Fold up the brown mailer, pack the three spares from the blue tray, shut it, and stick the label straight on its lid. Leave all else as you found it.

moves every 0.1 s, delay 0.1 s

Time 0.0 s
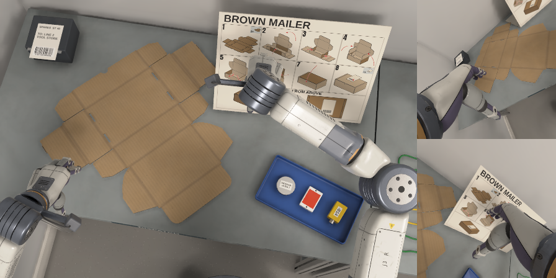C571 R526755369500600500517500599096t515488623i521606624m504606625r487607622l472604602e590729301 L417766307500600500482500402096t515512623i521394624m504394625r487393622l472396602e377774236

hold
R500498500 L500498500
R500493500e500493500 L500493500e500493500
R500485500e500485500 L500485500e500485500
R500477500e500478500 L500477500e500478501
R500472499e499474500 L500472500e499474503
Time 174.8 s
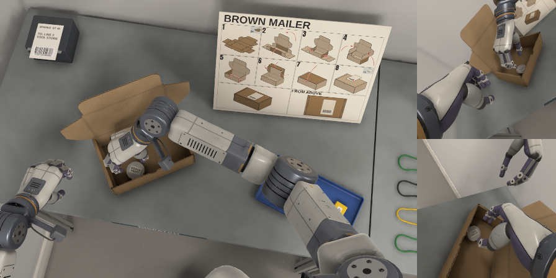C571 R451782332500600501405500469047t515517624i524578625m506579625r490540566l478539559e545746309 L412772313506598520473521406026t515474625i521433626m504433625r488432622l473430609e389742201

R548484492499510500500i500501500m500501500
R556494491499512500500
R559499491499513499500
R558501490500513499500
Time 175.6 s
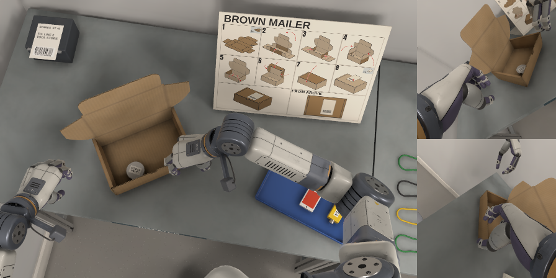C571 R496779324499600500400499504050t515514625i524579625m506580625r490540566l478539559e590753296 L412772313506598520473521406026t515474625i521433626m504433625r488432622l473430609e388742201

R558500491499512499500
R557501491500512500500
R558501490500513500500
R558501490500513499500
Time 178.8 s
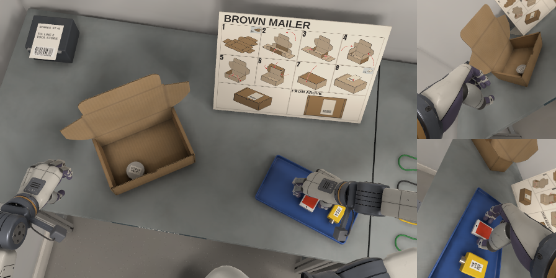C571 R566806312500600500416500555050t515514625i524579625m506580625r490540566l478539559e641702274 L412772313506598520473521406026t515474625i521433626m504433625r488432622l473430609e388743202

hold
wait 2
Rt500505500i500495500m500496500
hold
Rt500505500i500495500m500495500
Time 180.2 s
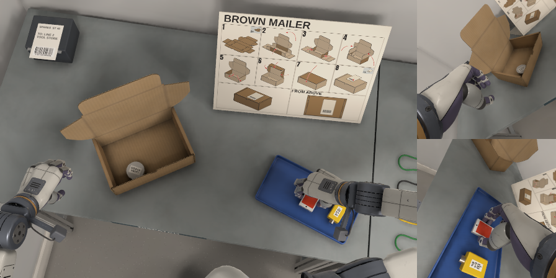C571 R566806312500600500416500555036t515521624i524572625m506573625r490540564l479539558e641702274 L412772313506598520473521406026t515474625i521433626m504433625r488432622l473430609e388743201

Ri500494499r500500497
Rr500500497l500500498
Rr500500497l500500498
hold
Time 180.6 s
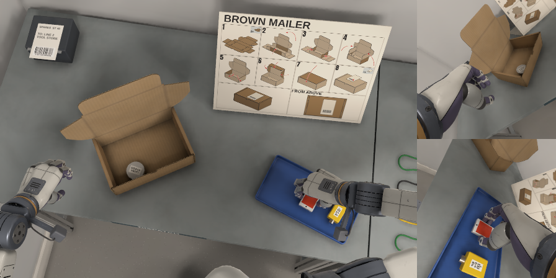C571 R566806312500600500416500555036t515522624i524572625m507573625r490540560l479540554e641702274 L412772313506598520473521406026t515474625i521433626m504433625r488432622l473430609e388743201

Rm499495499r500500497l500501498
hold
Rr500501498l500501498
hold
Re499496505
Rr499501499l500501499
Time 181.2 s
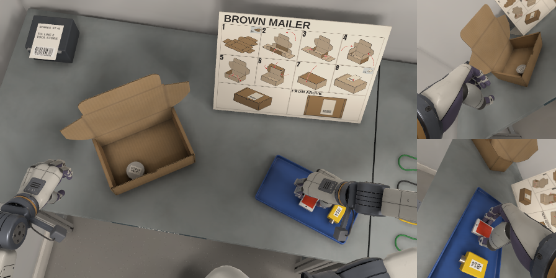C571 R566806312500600500416500555036t515522624i524572625m506573625r491541557l478541552e641702274 L412771313506598520473521406026t515474625i521433626m504433625r488432622l473430609e388743202

R500495501
R500488499
R500472500r500501499
R500456500
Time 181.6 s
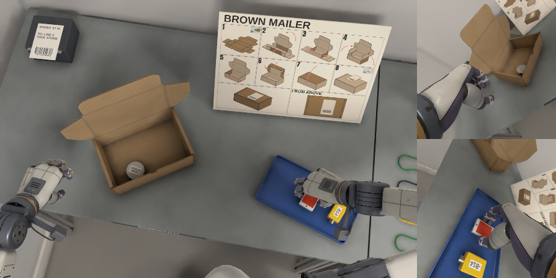C571 R566803312500600500416500555036t515522624i524572625m506573625r490542556l478542551e641696275 L412772313506598520473521406026t515474625i521433626m504433625r488432622l473430609e388742201

R494448502500498500500
R485449504500496500500
R471463508500492500500e499495503
R458478513500489500500
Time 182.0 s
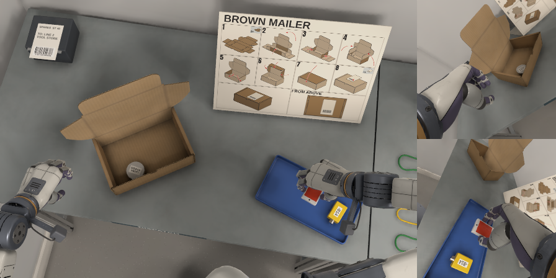C571 R562783313501600500414500552036t515522624i524572625m506573625r490543556l478542551e641683277 L412772313506598520473521406026t515474625i521433626m504433625r488432622l473430609e389742201

R449491515499486501500
R447497515499485501500
R445499515500485501500
R445500515501485500500
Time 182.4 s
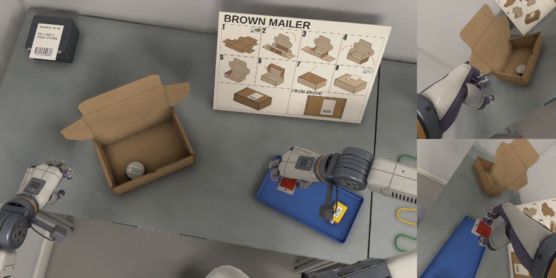C571 R540780320500600500405500533036t515522624i524572625m506572625r490543556l478542551e635717278 L412771313506598520473521406026t515474625i521433626m504433625r488432622l473430609e389742201

R444500515500485500500
R445500516500485500500
R445500516500486500500
R446500516500486500500
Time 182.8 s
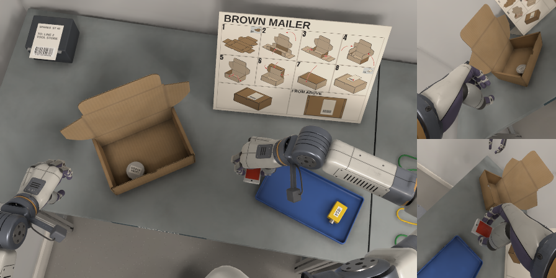C571 R518780326500600500401500512035t515522624i524572625m506572625r490543556l478542551e616738290 L412772313506598520473521406026t515474625i521433626m504433625r488432622l473430609e389742201

R446500515500486500500
R446500515501485500500
R446500515501485500500
R445500516500486500500
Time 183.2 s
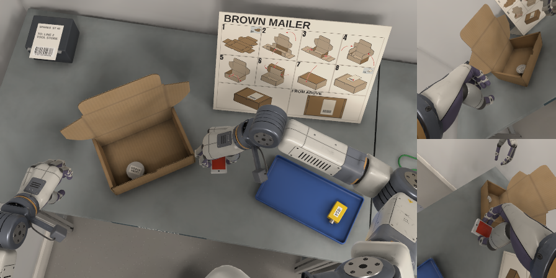C571 R499780332500600500400500494035t515522624i524572625m506572625r490543556l478542551e593745303 L412772313506598520473521406026t515474625i521433626m504433625r488432622l473430609e389742201

R446500516500486500500
R445500516500486501500
R452508514501487501500
R460521512500489501500
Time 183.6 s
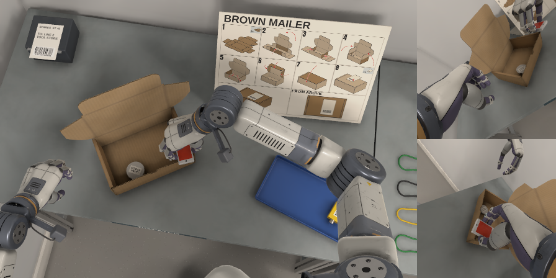C571 R477780338500600500403500475035t515522624i524572625m506572625r490543556l478542551e569744312 L412772313506598520473521406026t515474625i521433626m504433625r488432622l473430609e389742201

R474537507500493500500
R488548503
R499550501
R502542500
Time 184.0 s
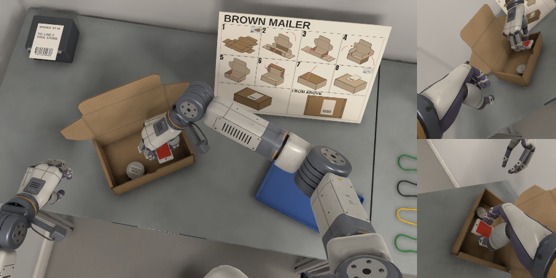C571 R468795341500600499406500467035t515522624i524572625m506572625r490543556l478542551e559747310 L412772313506598520473521406026t515474625i521433626m504433625r488432622l473430609e389742201

R501529500
R500519500
R500510500
hold
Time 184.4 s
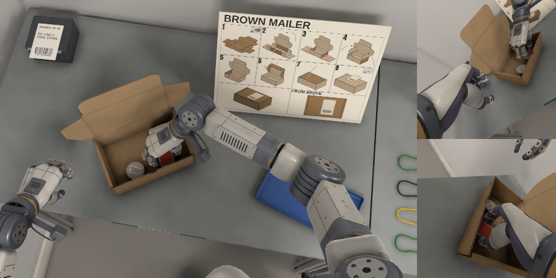C571 R469806341500600500406500467035t515522624i524572625m506572625r490543556l478542551e558749308 L412772313506598520473521406026t515474625i521433626m504433625r488432622l473430609e389742201

hold
hold
hold
Rt501507499i499496499m500496499
Rt500502500i500499500m500499500
